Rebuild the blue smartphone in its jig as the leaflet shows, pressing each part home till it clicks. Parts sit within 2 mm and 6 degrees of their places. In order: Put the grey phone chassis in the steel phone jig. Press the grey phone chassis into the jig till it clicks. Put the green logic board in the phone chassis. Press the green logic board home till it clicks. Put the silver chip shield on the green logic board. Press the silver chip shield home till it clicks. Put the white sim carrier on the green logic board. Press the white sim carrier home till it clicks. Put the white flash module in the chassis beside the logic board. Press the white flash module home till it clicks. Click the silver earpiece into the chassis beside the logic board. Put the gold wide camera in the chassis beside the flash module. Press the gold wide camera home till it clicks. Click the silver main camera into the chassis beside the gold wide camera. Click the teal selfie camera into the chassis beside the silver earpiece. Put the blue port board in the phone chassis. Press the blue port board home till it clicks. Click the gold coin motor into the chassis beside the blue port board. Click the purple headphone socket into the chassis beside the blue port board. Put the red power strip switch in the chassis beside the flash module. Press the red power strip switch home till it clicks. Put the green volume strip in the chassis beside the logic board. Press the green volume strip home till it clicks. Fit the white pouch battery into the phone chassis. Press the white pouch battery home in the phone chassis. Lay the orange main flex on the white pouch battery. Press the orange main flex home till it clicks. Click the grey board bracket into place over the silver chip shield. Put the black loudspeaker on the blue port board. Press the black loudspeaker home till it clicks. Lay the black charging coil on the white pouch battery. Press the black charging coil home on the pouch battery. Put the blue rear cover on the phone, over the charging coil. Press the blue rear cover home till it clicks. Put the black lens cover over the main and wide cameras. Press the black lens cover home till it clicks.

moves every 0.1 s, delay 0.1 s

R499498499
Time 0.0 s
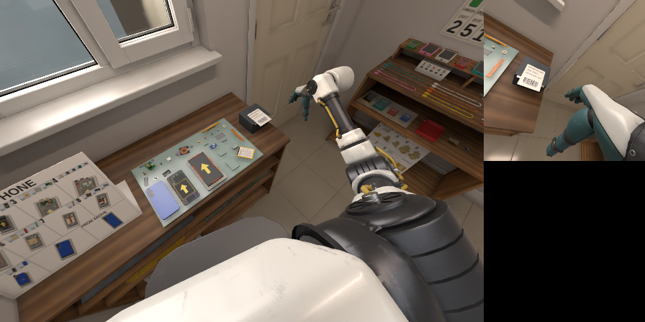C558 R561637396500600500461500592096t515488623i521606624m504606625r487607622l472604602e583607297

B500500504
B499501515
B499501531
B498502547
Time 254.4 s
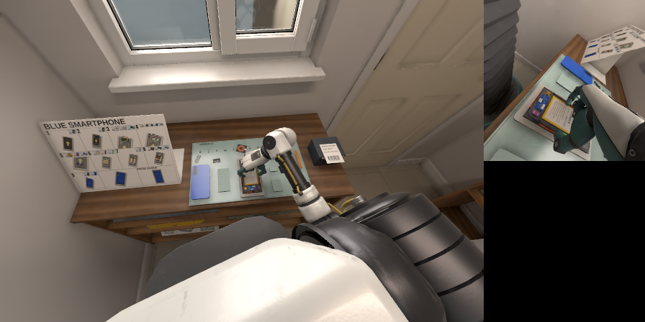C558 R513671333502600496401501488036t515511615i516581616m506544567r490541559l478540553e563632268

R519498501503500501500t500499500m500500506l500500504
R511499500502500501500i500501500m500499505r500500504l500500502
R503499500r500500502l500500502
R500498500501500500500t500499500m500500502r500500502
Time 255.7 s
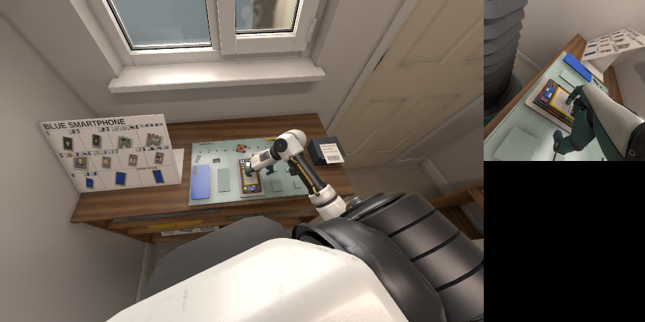C558 R518672334500600500401500488038t515510615i516582615m506544574r490540566l479539560e572629268

R500506500i499503501
R501506500
hold
Ri499505503
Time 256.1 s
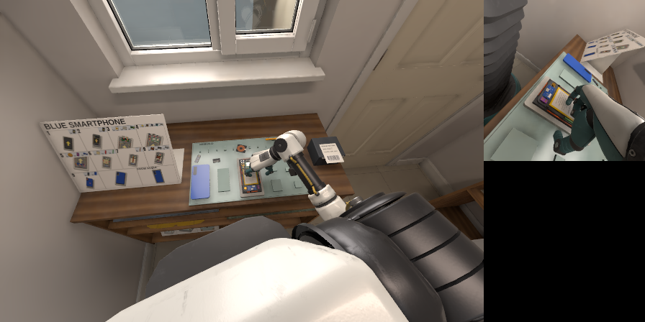C558 R518672335499600500401499488038t515509615i516581614m506544574r490540566l479539560e572629268

Ri498505503
R500505500t500504496i499498495
R500501500t500506493i500497494
R499496499500501499500t501505493i501496494
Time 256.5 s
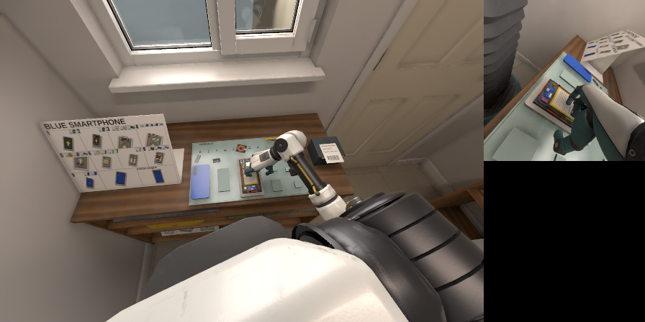C558 R519673334499600500401499488034t515513611i515580610m506544574r490540566l479539560e572629268

R497493493500501503500t500501499i500499500
R494496485499501506500t500503500i500496499m500500499r500500499l500500499
R489500481499500506500t500500499i500500499m500500501r500500501l501500500
R485502483t501504498i501496498m500500499r500500499l500500499
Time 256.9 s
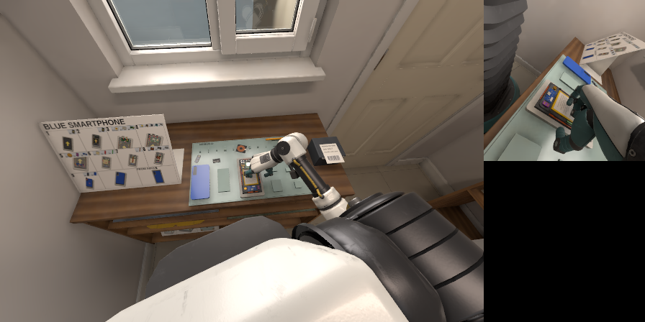C558 R516672330494600499401493489029t515516609i516577608m506544574r490540566l479539559e575628264

R486503489t501500498i500501500m500500501r500500501l500500501
R489504493
R494503497
R497502499
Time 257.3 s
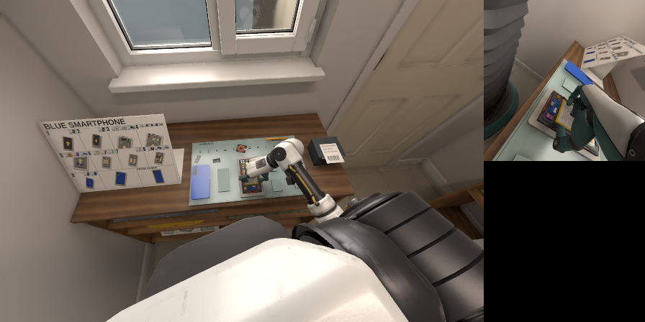C558 R513673327493600499401493489029t516517607i516577608m506544575r490540567l478539560e570631261

R498501500
hold
hold
hold
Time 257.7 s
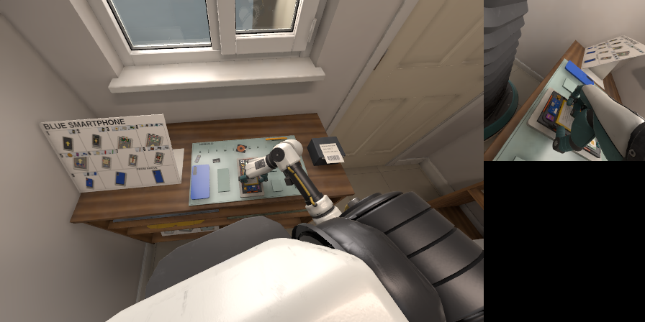C558 R512674327493600499401493489029t516516607i516577608m506544575r490540567l478539560e569631261

R497499499t499500500
R495499499
hold
hold
hold
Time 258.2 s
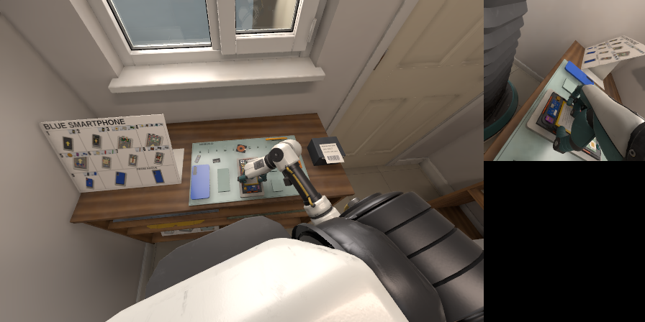C558 R511674327493600499401493489029t516516607i516577608m506544575r490540567l478539560e568632260

R501498500i501494500
R504497501i501488500
R508494504500500499500i501488500
R513491509t501503499i500500499r500500499l501500499
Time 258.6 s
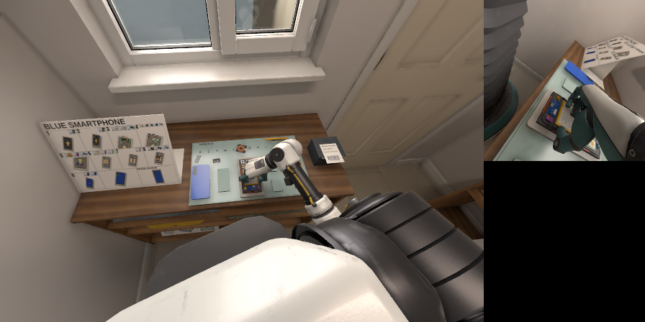C558 R513673327493600499401493489024t516516607i517567608m506544575r490540567l478539560e570631261

R521490518500501499500t501508498i500499498m500500498r500500498l501501498
R530493527500501498500t501510500i500496500m500500499r500500499l501500500
R538496533500501498500t501511501i500496501
R541498535501501498500t501503501i501496501m500500501r500500501l500500501
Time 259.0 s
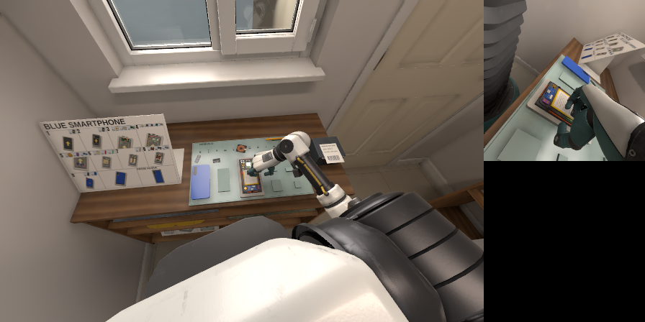C558 R523671336495600499401495490013t517526606i517565608m506544573r490540565l479539559e580624270

R542499535501502497500t500501500i500498500
R541499535t500500499
R541498535500501497500t500503500
R541498535500501497500t500501499i500498499
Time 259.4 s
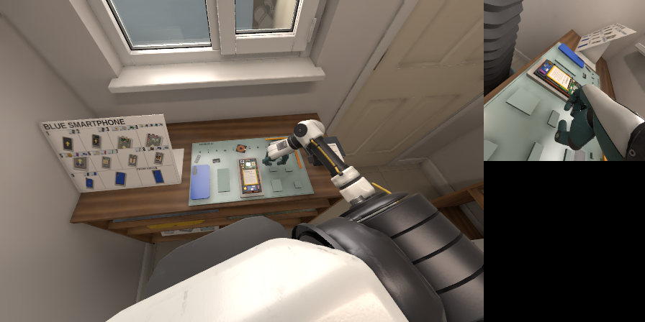C558 R539671350498600499400498491010t517528606i518563608m506543574r490540566l479539560e586616279

R542499535500501497500t501504499i501495498m500500498r500500498l500500498
R542499535501501497500t500501499i500498499m500501500r500500499l500500499
R540501533501501497500t501505499i501497499m500500498r500500498l500500499
R537503530501501497500t500500501i499503501m500500501r500500501l500500501
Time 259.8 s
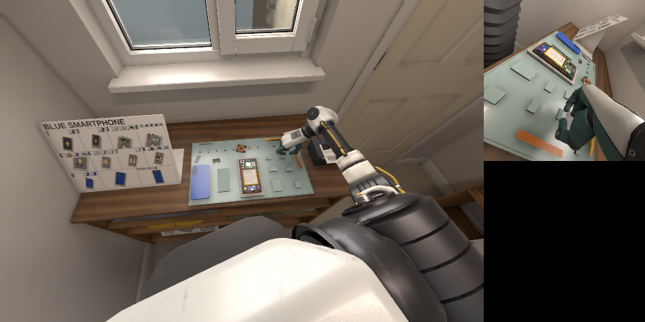C558 R555671363501600500400501493006t517531605i518560607m506544573r490540565l479539559e584612290

R528508523m500500501
R519512516500501498500i499503501
R508511507
R503506502
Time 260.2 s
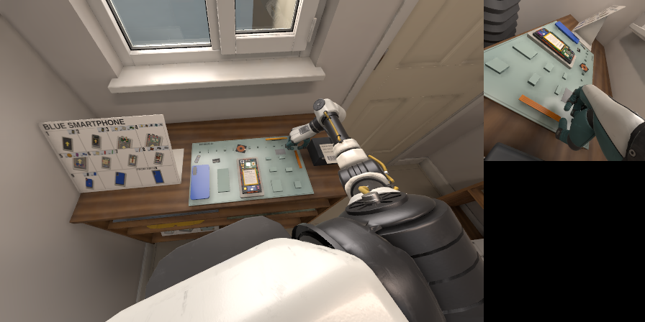C558 R564676370503600499400503494007t517531606i518563608m506544574r490540566l478539559e578610298

hold
hold
hold
hold
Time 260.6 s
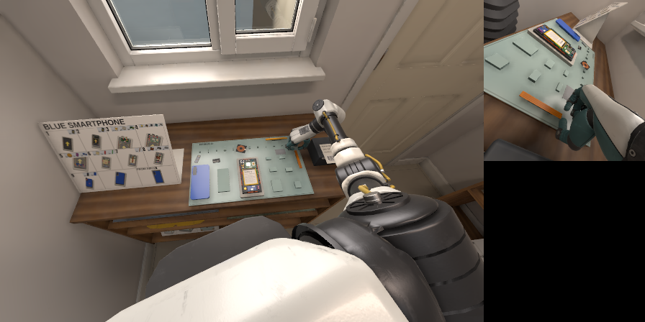C558 R564676370504600500400504494007t517531606i518563608m506544574r490540566l478539559e577610298

hold
R499497498
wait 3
R500500498501500500500
R500502497
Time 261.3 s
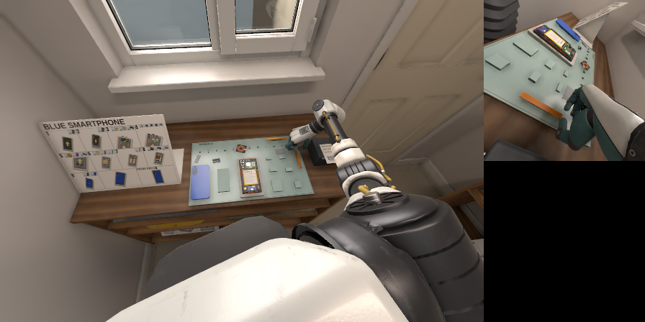C558 R564676370504600500400504494007t517531606i518563608m506544574r490540566l478539559e578610298

R501504497
R500504498
R499503498
R499501499
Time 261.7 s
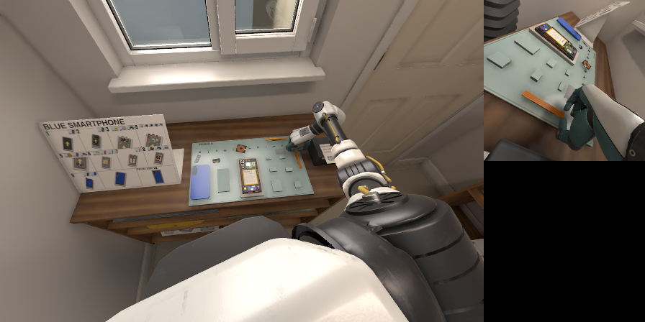C558 R565678369504600500400504494007t517531606i518563608m506544574r490540566l478539559e578611298

hold
hold
hold
Rt500505500i500495500
hold
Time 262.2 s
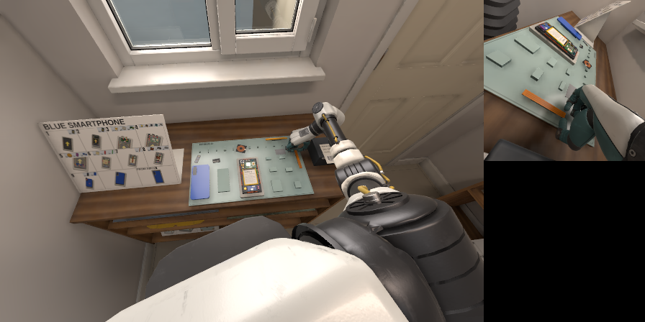C558 R565679369504600500400504494007t517531606i518563608m506544574r490540566l479539559e577611298

Ri501495500
Ri501495500
Rt500498500i500499500
Rt500499498i500498498m500500499r500500499l500500499
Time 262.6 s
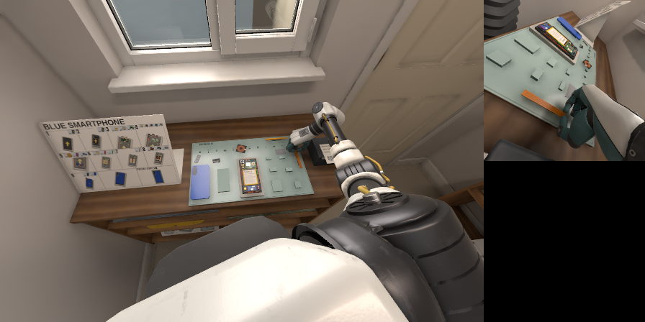C558 R565679369504600500400504494001t517535607i519558609m506544574r490540566l478539559e577611298

Rt500500498m500500497r500500497l501500497
Rt500502499i500497499
R499497498m500500497r500500497
R499496498m500500497r500500497l500501498
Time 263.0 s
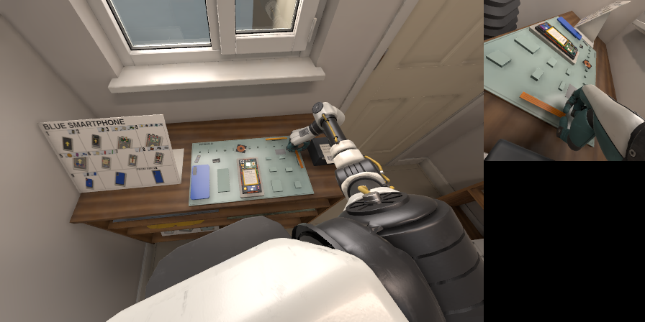C558 R565679369504600500400504494002t517534606i518557608m506544571r490540563l479539557e577611298

R500494499t501503499m500500497r500501498
R500492499i501497499r500501498l500501498
R499490499
R499492498
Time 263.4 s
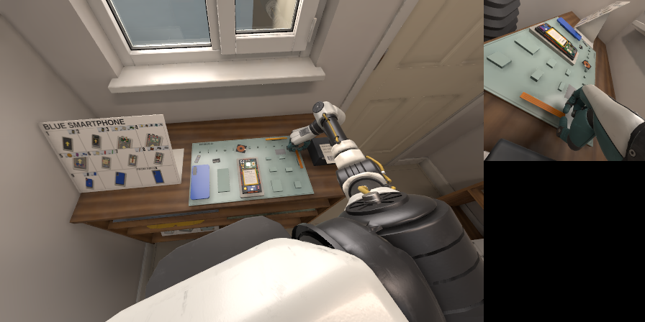C558 R565677369504600500400504494001t518534607i519556608m506544568r490541561l479540555e579610297

hold
hold
hold
R495491497
R489484494
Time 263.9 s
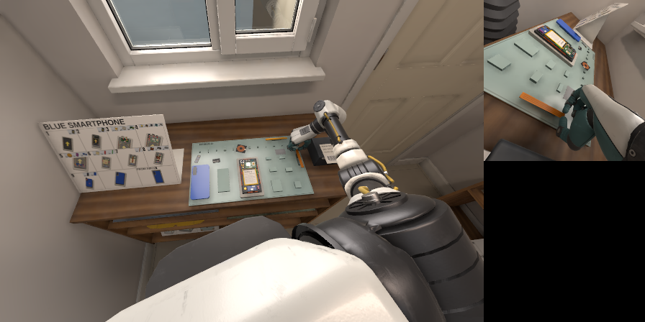C558 R565676369504600500400504494001t518534607i519556608m506544568r490541560l479540554e580610296

R475481488
R463485482499500501500
R452491478498500501500
R448495476498501501500
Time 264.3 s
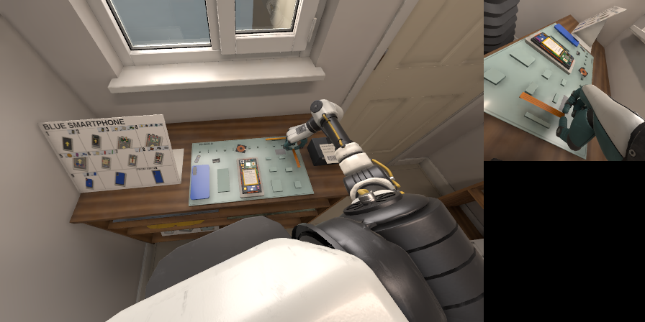C558 R555670365503600500400503494001t518534607i519556608m506544568r490541560l479540554e582613290

R445498476498501500500
R445499475
R445499476498501501500
R445499475498501501500
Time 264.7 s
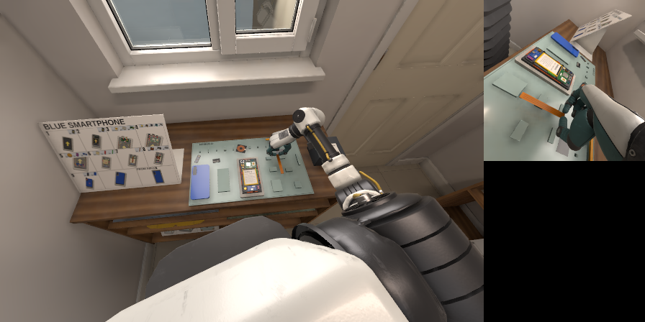C558 R535670356504600498400503495001t518534607i519556608m506544568r490541560l479540554e574622284

R448499477
R451500478498500500500
R460503482
R470506486
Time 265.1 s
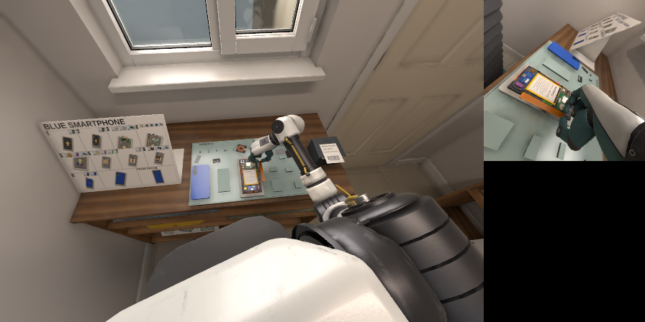C558 R516670347503600495400502496001t518534607i519556608m506544568r490541560l479540554e559630278

R483506492
R493504496
R498501499
hold
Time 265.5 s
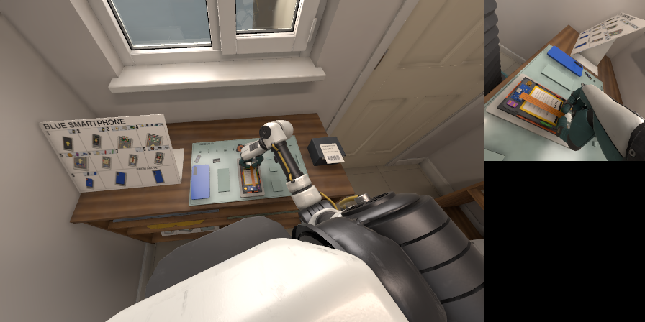C558 R510673345503600494400502496001t518534607i519556608m506544568r490541560l479540554e555632276

hold
hold
R499500500500501499500
R499501500500501498500
R500502500
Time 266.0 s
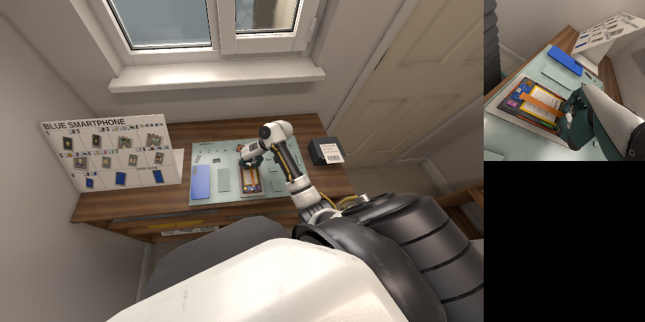C558 R510673345503600494400503496001t518534607i519556608m506544568r490541560l479540554e554632276

R500502500
hold
R499500499
R499499499
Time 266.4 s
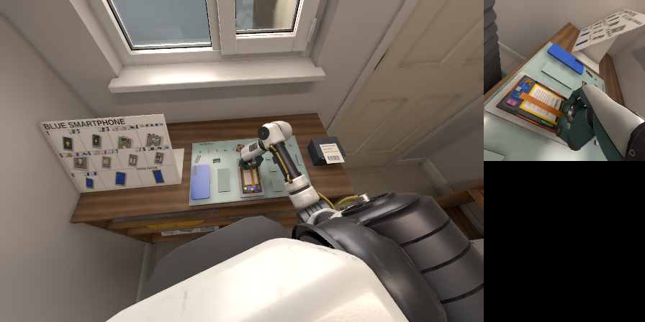C558 R510674345504600494400504497001t518534607i519556608m506544568r490541560l479540554e554632276

hold
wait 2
Rt500502499
Rt500501500i500499500
Rt500499500i500501500
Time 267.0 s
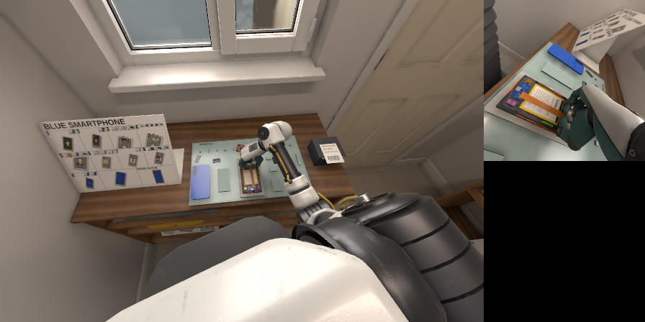C558 R510674345504600494400504497001t518534607i519556608m506544568r490541560l479540554e554632276

Rt500496500i500504500
hold
Rt500499500
hold
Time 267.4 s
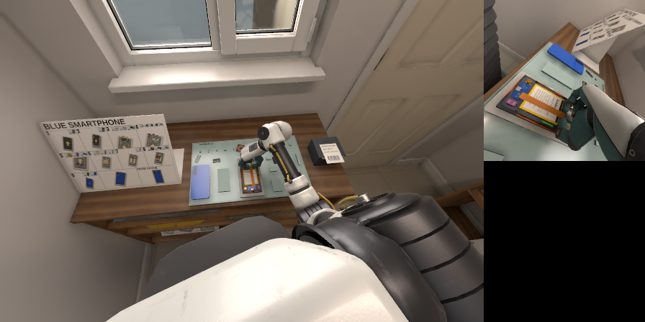C558 R510674345504600494400504497007t518530607i519560608m506544568r490541560l479540554e554632276

R501498499
R502498499
R502496499i499502500m500500501r500500501l500500501
R500494499m500500504r500500502l500499502
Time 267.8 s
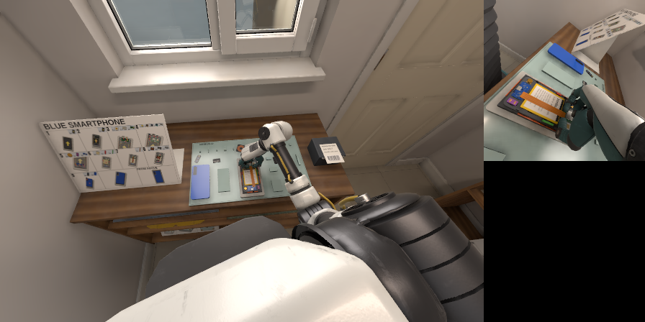C558 R511674345504600494400504497006t518532607i519561608m506544568r490541560l479541554e554632276

R500494496m500500505r500499504l500498503
R502495492501500500500m500500504r500500504l501498503
R506497484502500499500r500500502
R509497477503500499500m500500502r500500502l500500502
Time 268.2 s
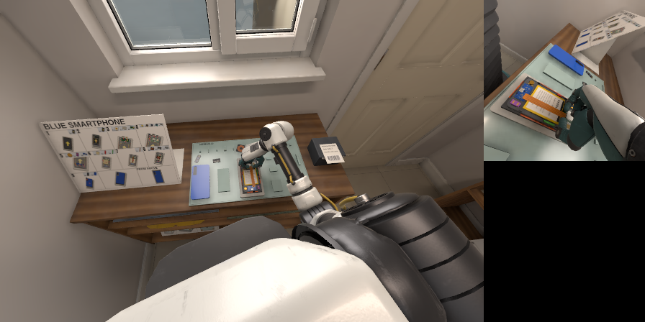C558 R512672342505600496400504497006t518532607i518562608m506544573r491540564l479538558e557632274

R509498475503500499500
R508498478503500500500
R505499485502500500500
R503499491501500500500
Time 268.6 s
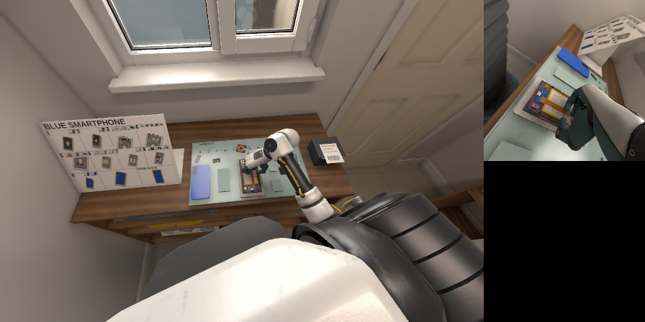C558 R515672335505600499400505497006t518531607i518562608m506544574r491540566l478539559e564633266

hold
hold
hold
hold
hold
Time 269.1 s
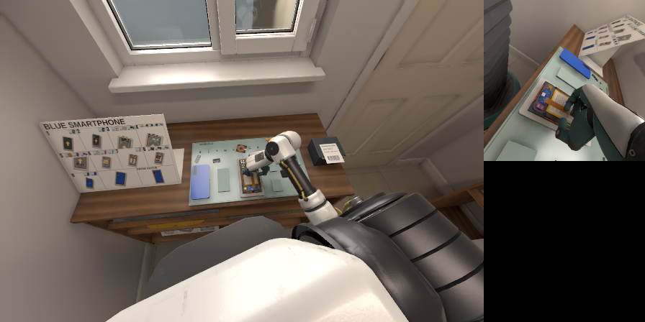C558 R515672334505600500400505497006t518531607i518562608m506544574r491540566l478539559e564632265

R499499500
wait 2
R500501500501500500500
R500503500
R500504499
R499503499
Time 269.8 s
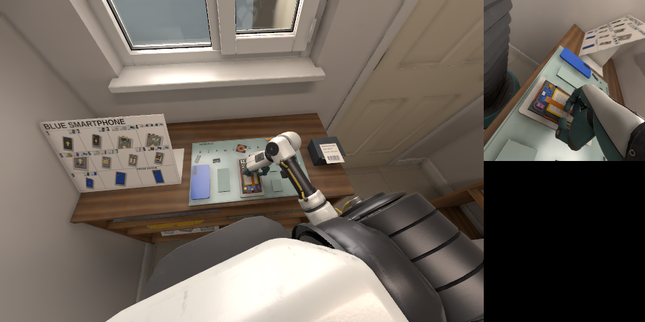C558 R515673334505600500400505497006t518531607i518562608m506544574r491540566l478539559e564633264

R499503499
hold
R500502500
Ri499501501
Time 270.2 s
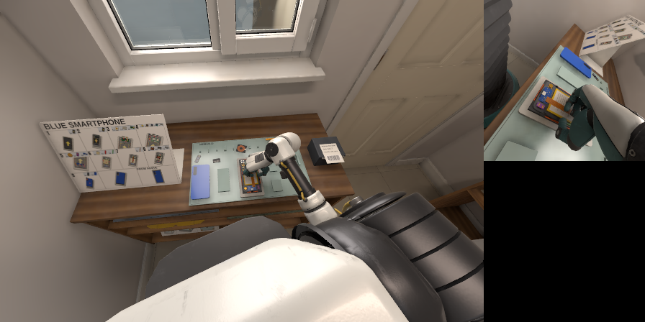C558 R515674334505600501400505497006t518531607i518561607m506544574r491540566l478539559e564633264

R500502500500500499500
hold
hold
hold
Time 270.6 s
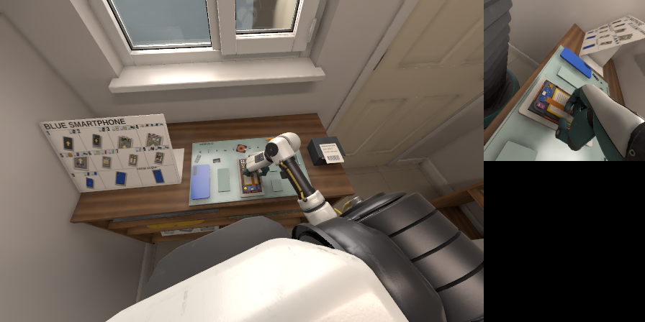C558 R515674334505600501400505497006t518532607i518561607m506544574r491540566l478539559e564633265

R503495503t499489501i497515501
R507490508t497485502i496524502
R517489520500499500500i496523500
R526492531500498501500t498492500i499507500
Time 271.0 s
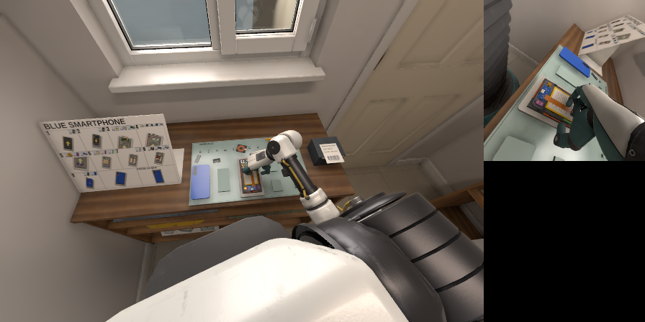C558 R518672337505600501400505497030t516518608i515582608m506544574r491540566l478539559e568631268

R535496540500497502500t500497499i501497499
R537497544500497503500i501494500
R539498545500497502500
R538498545500498502500
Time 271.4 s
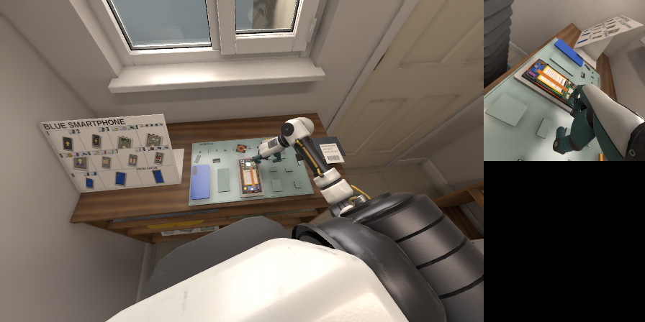C558 R532671353502600500400502493031t516515607i516579608m506544574r491540566l478539559e576622282

R536501542500498502500
R533506539500498502500
R524513528
R515517518501499500500
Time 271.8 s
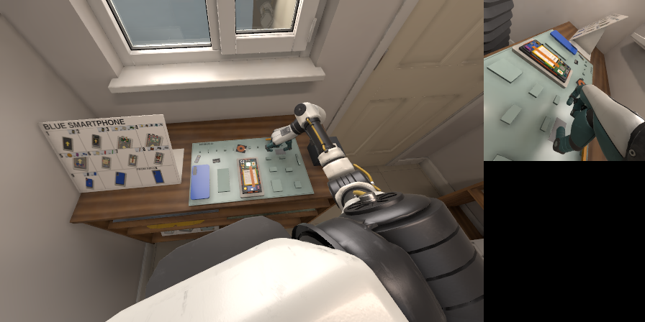C558 R544673368499600500400499490031t516515607i516579608m506544574r491540566l478539559e572616295

R507514507
R503507502
hold
R499499499500500500500
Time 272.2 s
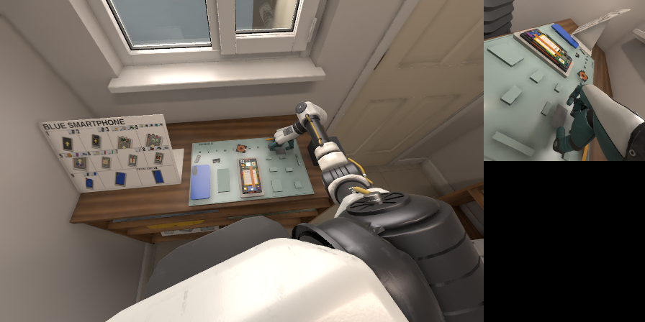C558 R547678370500600500401500490031t516515607i516579608m506544574r491540566l478539559e569615298

hold
hold
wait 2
R500498498
R500498497
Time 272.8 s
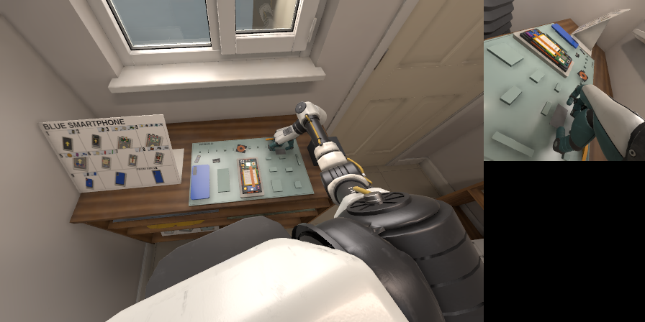C558 R546678370499600500401499490031t516515607i516579608m506544574r491540566l478539559e569615298

hold
hold
hold
R500500498
R500502497
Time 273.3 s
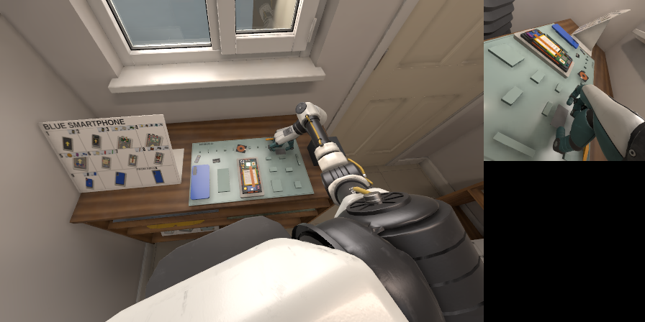C558 R546678370499600500401499490031t516515607i516579608m506544574r491540566l478539559e569616298

R500504497
R500504498
R500503499
hold
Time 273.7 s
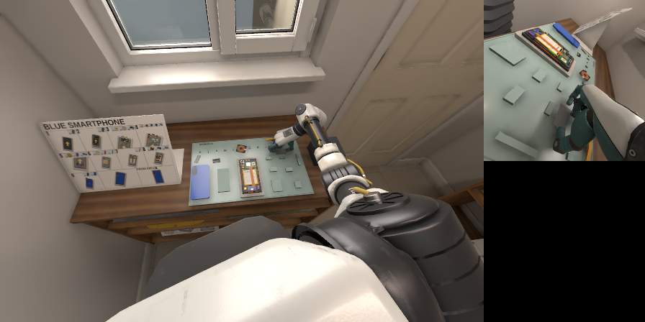C558 R547680369499600500401499490031t516515607i516579608m506544574r491540566l478539559e569616298

hold
hold
Rt501503499i501495500
R499499498t501504499
Ri500495499
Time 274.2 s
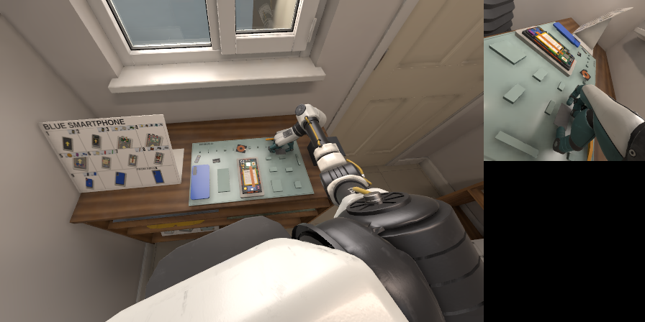C558 R547680369499600500401499490028t516517607i517576608m506544574r491540566l478539559e569616298

Rt500503500i500497500
Ri500498499m500500499r500500499
Rm500500497r499501498l501501498
Rt500502499r500500497
Rm500500497r500500497
